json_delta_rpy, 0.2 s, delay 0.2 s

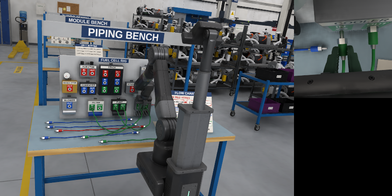R 669 -56 96, 39 2 -92, 2 -100 -1, 15. Base. Camera -1044 588 753, 89 -35 -30, -34 -94 11

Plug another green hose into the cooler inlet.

{"arm": {"position": {"x": 2.6, "y": -0.2, "z": 0.3}, "grip": 0.00}}
